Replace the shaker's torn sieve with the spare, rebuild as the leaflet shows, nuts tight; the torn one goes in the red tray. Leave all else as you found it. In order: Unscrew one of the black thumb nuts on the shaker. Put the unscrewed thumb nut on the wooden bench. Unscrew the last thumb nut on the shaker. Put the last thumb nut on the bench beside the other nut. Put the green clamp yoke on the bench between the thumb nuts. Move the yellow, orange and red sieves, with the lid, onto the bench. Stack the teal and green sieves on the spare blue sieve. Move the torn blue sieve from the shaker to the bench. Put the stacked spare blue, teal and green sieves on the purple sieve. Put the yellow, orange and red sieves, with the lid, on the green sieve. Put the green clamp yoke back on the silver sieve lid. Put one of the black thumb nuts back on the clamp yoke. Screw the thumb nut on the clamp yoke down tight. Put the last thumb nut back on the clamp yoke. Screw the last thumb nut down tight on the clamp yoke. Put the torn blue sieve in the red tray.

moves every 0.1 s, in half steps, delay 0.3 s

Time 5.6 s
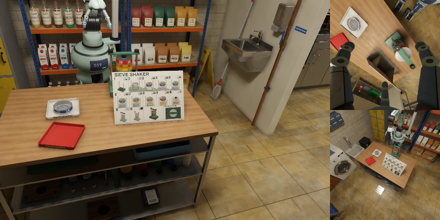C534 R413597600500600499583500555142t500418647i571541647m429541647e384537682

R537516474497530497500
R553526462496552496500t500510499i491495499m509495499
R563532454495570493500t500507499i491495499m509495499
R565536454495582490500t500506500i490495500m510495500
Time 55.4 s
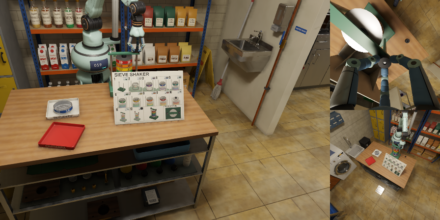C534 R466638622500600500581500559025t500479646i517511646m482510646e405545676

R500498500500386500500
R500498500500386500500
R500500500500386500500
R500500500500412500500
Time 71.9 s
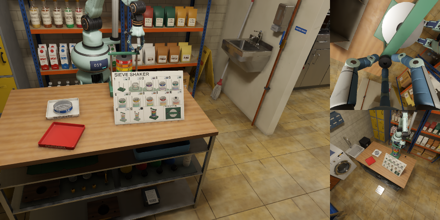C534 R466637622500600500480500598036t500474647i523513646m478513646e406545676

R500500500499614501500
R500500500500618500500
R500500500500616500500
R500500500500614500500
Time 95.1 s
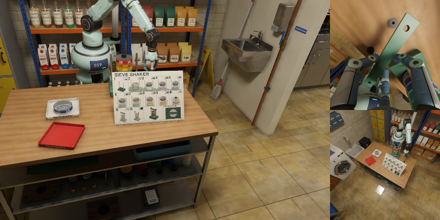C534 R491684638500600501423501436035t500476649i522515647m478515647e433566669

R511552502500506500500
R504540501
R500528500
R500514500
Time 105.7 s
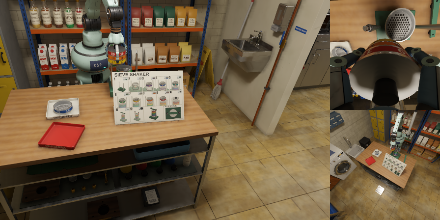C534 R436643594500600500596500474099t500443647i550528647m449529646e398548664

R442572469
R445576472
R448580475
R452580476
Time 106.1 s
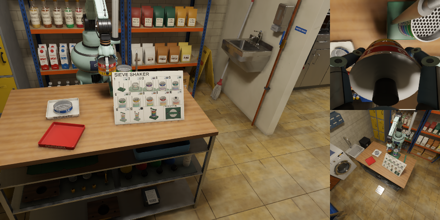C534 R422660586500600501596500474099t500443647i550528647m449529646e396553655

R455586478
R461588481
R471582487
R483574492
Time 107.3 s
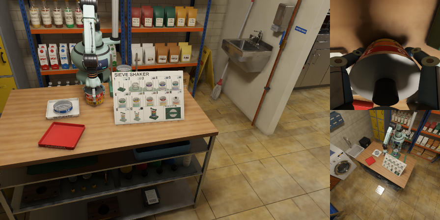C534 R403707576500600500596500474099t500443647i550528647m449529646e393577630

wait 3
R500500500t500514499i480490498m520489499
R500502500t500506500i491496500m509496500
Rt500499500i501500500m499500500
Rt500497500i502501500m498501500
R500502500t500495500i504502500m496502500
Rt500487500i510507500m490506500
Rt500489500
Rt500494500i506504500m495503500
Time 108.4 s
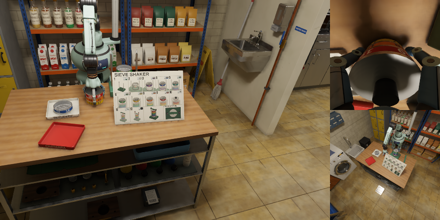C534 R403707576500600500596500474103t500441647i552529647m447530646e393578630

Ri501501500
Rm501500500
hold
hold
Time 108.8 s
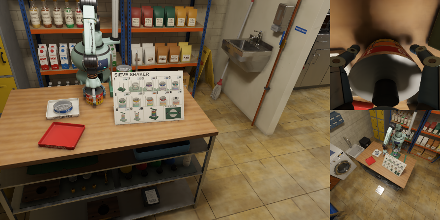C534 R403707576500600500596500474125t500430647i561535647m438535646e393578630

hold
R500482500
R500460500
R500436500
R500418500
R504406504
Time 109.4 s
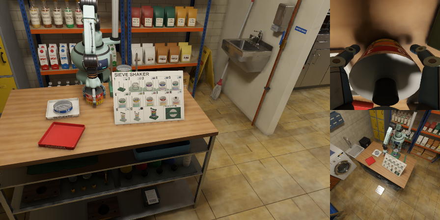C534 R403706576500600500596500474124t500430647i561535647m439535646e393577631

R510404507
R524406516
R538408526
R547418537
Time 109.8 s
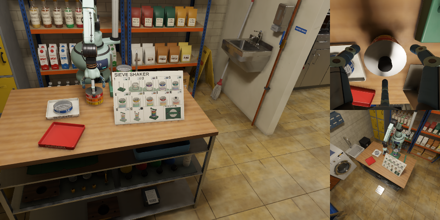C534 R404688576500600500596500474124t500430647i561535647m439535646e391566638

R555428547
R558436555
R559442563
R551452572
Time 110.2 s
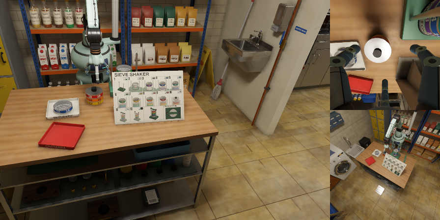C534 R411668582500600500596500474124t500430647i561535647m439535646e393555650

R547458580
R546470581
R543484578
R543498566
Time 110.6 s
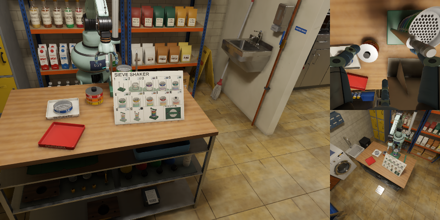C534 R424656596500600500596500474124t500430647i561535647m439535646e394547663

R546512547
R553530528
R555546514
R543556503
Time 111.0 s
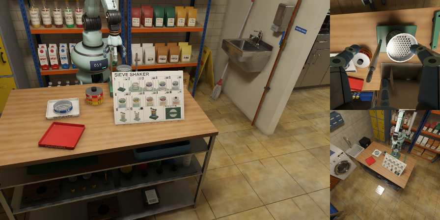C534 R433651613500600499596500474124t500430647i561535647m439535646e395542674

R525564499
R510564498
R503562500
R500554500
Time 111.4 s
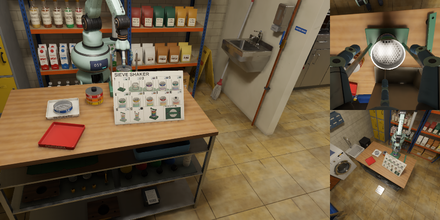C534 R444660617499600500596501474124t500430647i561535647m439535646e402546670

R500542500
R500522500
R500508500
hold
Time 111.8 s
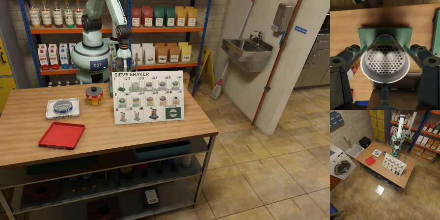C534 R446674616500600501596500474124t500430647i561535647m439535646e407551664

hold
Rt500503500i497499500m504498500
Rt500504500i496498500m505497500
Rt500504500i496498500m505497500
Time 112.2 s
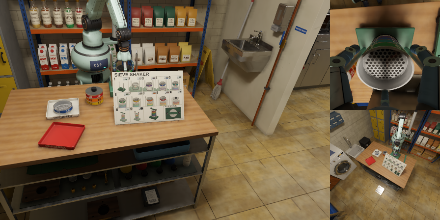C534 R446677616500600500596500474124t500430647i561535647m439535646e408552663

Rt500503500i496498500m505497500
Ri496498500m505497500
Rt500502500i496497500m505497500
Rt500503500i496497500m505497500
Rt500503500i496497500m501500501
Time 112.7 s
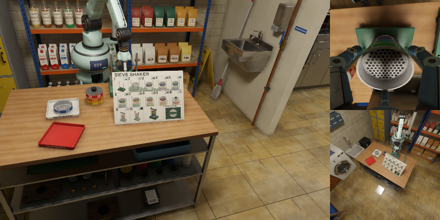C534 R446677616500600500596500474114t500435647i557533647m445532646e408552663

Rt500504500i496498500
Rt500504500i500501500m499501500
Rt500504500i501500500
Rt500503500i501500500
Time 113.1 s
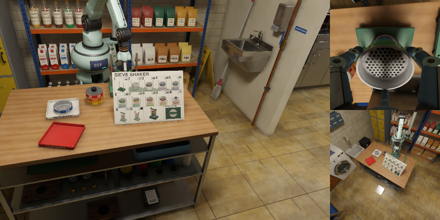C534 R446677616500600500596500474105t500438647i552530647m448530646e408552663

Rt500501500i497498500m503498500
Rt500507500i488493500m512493500
Rt500514500i479488499m520488500
Rt500518499i477487498m523487498
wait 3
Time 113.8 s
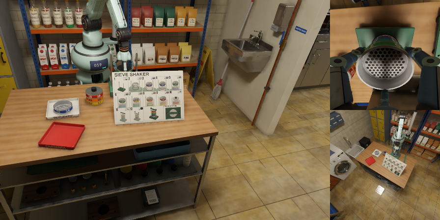C534 R446677616500600500596500474099t500443647i550528647m450528647e408552663

R499480501
R496462504
R488458519
R475462537
R459466555
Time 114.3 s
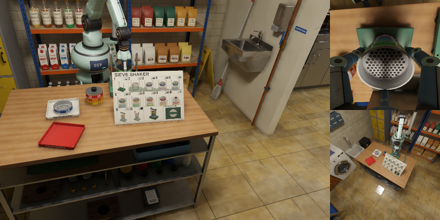C534 R446674617500600500596500474099t500443647i550528647m450529647e407551664

R444474565
R434482565
R429488555
R428494535
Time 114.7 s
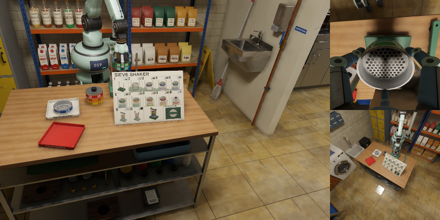C534 R439667626500600500596500474099t500443647i550528647m450529647e401544672

R429500514
R428502487
R427504462
R430508440
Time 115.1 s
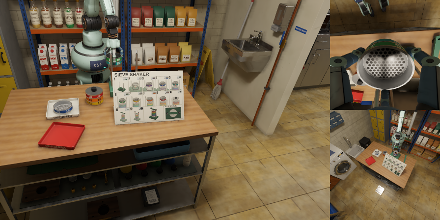C534 R423665636501600500596499474099t500443647i550528647m450529647e391538683

R435508426
R439510416
R444512412
R451512411
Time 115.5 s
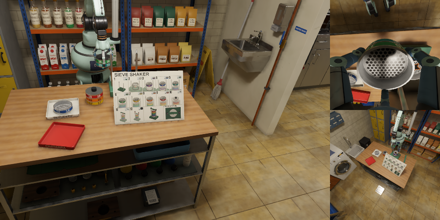C534 R408666627501600501596500474099t500443647i550528647m450529647e387538681

R452514406
R455516406
R459516407
R462516407
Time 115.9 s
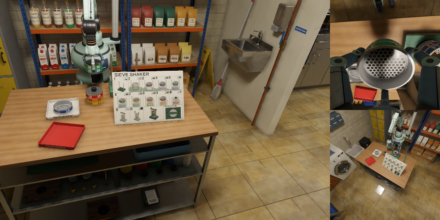C534 R396669608500600501596500474099t500443647i550528647m450529647e385543668

R461518406497500500500
R464520406
R465522404
R466522406i478486498
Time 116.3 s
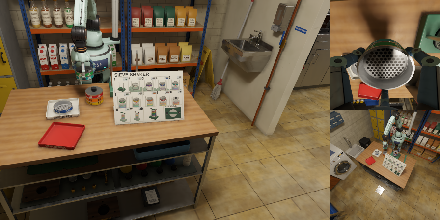C534 R386672587500600501596500474099t500443647i550528647m450529647e383551653

R466522406
R466522403
R468524404
R471522410
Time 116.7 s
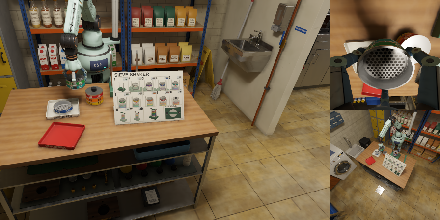C534 R378677567500600501597500474099t500443647i550528647m450529647e379563639

R474520418
R478518432
R481516443
R486510455
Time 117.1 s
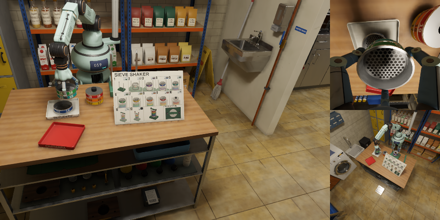C534 R371682546500600501596500474099t500443647i550528647m450529647e375581626

R490508467
R495504482i477488498m521487498
R498500493
hold
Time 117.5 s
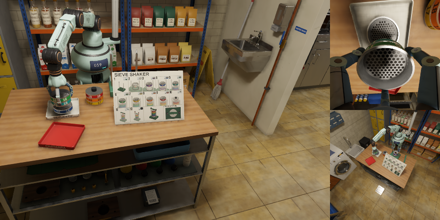C534 R367685535500600500597500474099t500443647i550528647m450529647e372597618

hold
R495506514
R490516532
R488520546
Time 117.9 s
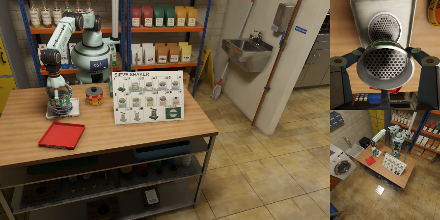C534 R367685533500600500596500474099t500443647i550528647m450528647e371602617

R487522550
R488526546
R488530537i478486498
R493534523
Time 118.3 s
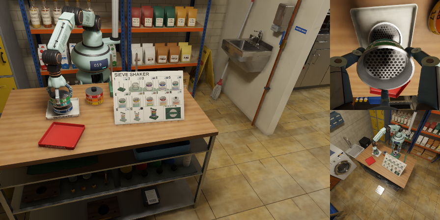C534 R365689540500600500596500474099t500443647i550528647m450528647e371594620

R496536510
R500528503
R500518500
R500510500
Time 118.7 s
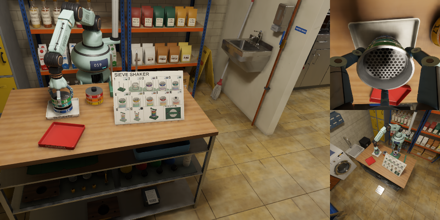C534 R363697547500600500596500474099t500443647i550528647m450528647e370589622

hold
hold
Rt500509500i489493500m511494500
Rt500501500i500500501m500500501
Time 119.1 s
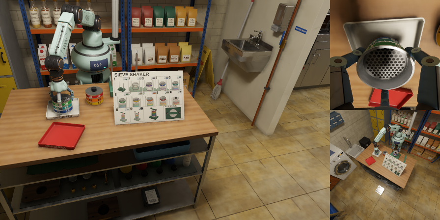C534 R363700547500600500596500474099t500443647i550528647m450528647e370592620

Rt500498500i502501500m498501500
Rt500496500i503502500m497502500
Rt500489500i508505500m492505500
Rt500488500i509506500m490506500
Rt500493500m494504500
Ri502502499
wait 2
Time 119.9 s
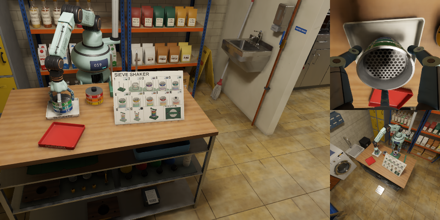C534 R363700547500600500596500474119t500432647i558533647m441533647e370592620

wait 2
R500488500
R500466500
R500450500
R500448500
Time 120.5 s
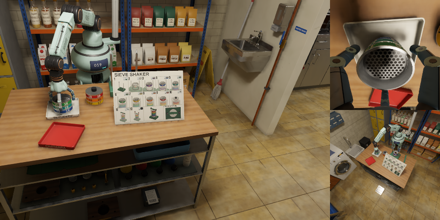C534 R363700547500600500596500474124t500430647i560535646m439535647e370592620

R504452504
R513464509
R528468517
R544466529
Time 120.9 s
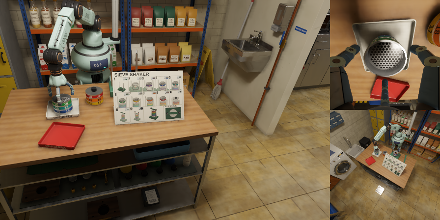C534 R363690547500600500596500474124t500430647i560535646m439535647e370586623

R560462538
R571456547
R577454552
R578454554
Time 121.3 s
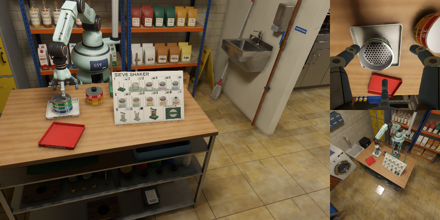C534 R370682552500600499596500474124t500430647i560535646m439535647e373578627

R580454555
R580454558
R577454558
R577456558
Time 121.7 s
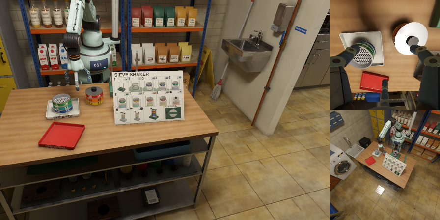C534 R387672564500600499596500474124t500430647i560535646m439535647e381566637

R576458560
R576458562
R573460568
R569464570
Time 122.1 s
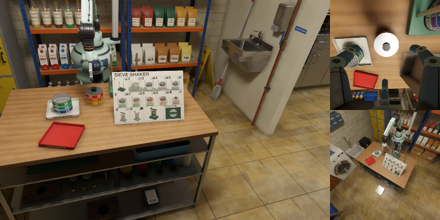C534 R405662577500600499596500474124t500430647i560535646m439535647e389556648

R566466576
R561472582
R553482585
R543496584
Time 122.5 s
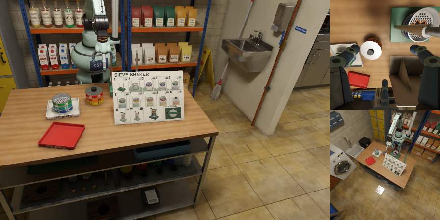C534 R421654592500600499596500474124t500430647i560535646m439535647e393548660

R535510572
R536522556
R542536535
R550554516
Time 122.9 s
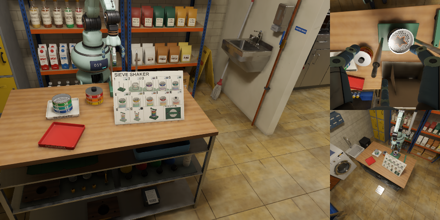C534 R432651611500600499596500474124t500430647i560535646m439535647e394542672

R548570503
R537582495
R524582494
R510572498
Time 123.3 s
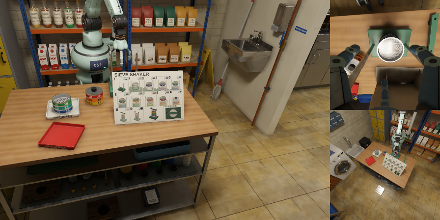C534 R442661617500600500596500474124t500430647i560535646m439535647e399544672

R503560500
R500544500
R500530500
hold
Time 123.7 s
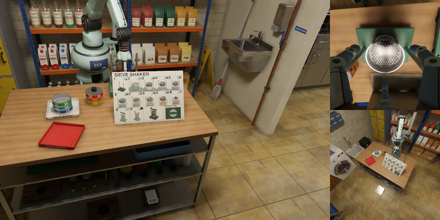C534 R446678616500600500596500474124t500430647i560535646m439535647e408552663

hold
hold
hold
Rt500507499i495497500m503498499
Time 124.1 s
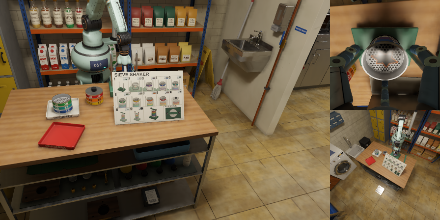C534 R446683616500600500596500474124t500430647i560535646m439535647e410555660

hold
Rt500505500i495497501m503498500
Ri495497500m505498500
Ri495497500m505497500
Rt500501500
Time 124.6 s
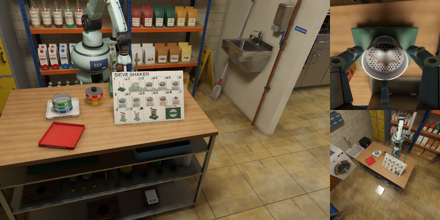C534 R446683616500600500596500474114t500436646i556532646m442533646e410555660

Rt500503500i495497500m505497500
Rt500504500i495497500m505497500
Rt500504500i499500500m501500500
Rt500504500
